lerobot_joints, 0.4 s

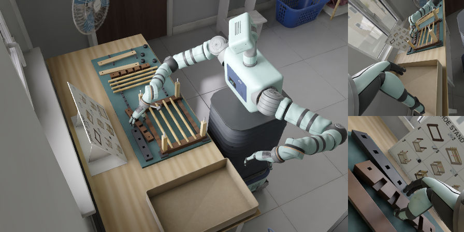R joints 59 39 -41 91 61 -87 67, 617 -136 42, 0 0 -100, 99 15 0, 46, tips 12 10 104, 18 69 106, 4 68 105. L joints 123 144 -95 118 154 -95 -10, 299 463 281, 0 0 -100, -76 64 0, 81, tips 13 10 103, 18 -89 104, 3 -90 105. Torso joints 188. Base. Camera 952 994 1489, -28 -58 -76, -91 42 1
{"right_j1.pos": 58.7, "right_j2.pos": 38.9, "right_j3.pos": -41.2, "right_j4.pos": 91.3, "right_j5.pos": 60.6, "right_j6.pos": -86.8, "right_j7.pos": 67.5, "right_grip.pos": 57, "right_thumb_x.pos": 12.4, "right_thumb_y.pos": 10.0, "right_thumb_z.pos": 104.2, "right_index_x.pos": 18.2, "right_index_y.pos": 68.6, "right_index_z.pos": 105.6, "right_middle_x.pos": 3.7, "right_middle_y.pos": 68.4, "right_middle_z.pos": 105.4, "left_j1.pos": 122.6, "left_j2.pos": 143.9, "left_j3.pos": -94.5, "left_j4.pos": 117.6, "left_j5.pos": 154.5, "left_j6.pos": -95.2, "left_j7.pos": -10.2, "left_grip.pos": 100, "left_thumb_x.pos": 12.7, "left_thumb_y.pos": 10.3, "left_thumb_z.pos": 103.3, "left_index_x.pos": 17.8, "left_index_y.pos": -89.0, "left_index_z.pos": 104.3, "left_middle_x.pos": 3.4, "left_middle_y.pos": -89.5, "left_middle_z.pos": 105.3, "t1.pos": 187.5, "forward.pos": 0.0, "left.pos": 0.0, "turn_left.pos": 0.0}

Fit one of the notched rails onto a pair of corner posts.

{"right_j1.pos": 58.1, "right_j2.pos": 38.6, "right_j3.pos": -41.5, "right_j4.pos": 90.6, "right_j5.pos": 59.6, "right_j6.pos": -85.6, "right_j7.pos": 66.9, "right_grip.pos": 57, "right_thumb_x.pos": 12.3, "right_thumb_y.pos": 9.8, "right_thumb_z.pos": 104.2, "right_index_x.pos": 18.2, "right_index_y.pos": 68.8, "right_index_z.pos": 105.6, "right_middle_x.pos": 3.7, "right_middle_y.pos": 68.5, "right_middle_z.pos": 105.4, "left_j1.pos": 122.6, "left_j2.pos": 143.9, "left_j3.pos": -94.5, "left_j4.pos": 117.6, "left_j5.pos": 154.5, "left_j6.pos": -95.2, "left_j7.pos": -10.3, "left_grip.pos": 100, "left_thumb_x.pos": 12.7, "left_thumb_y.pos": 10.3, "left_thumb_z.pos": 103.3, "left_index_x.pos": 17.8, "left_index_y.pos": -89.0, "left_index_z.pos": 104.3, "left_middle_x.pos": 3.4, "left_middle_y.pos": -89.5, "left_middle_z.pos": 105.3, "t1.pos": 187.5, "forward.pos": 0.1, "left.pos": 0.1, "turn_left.pos": 0.0}
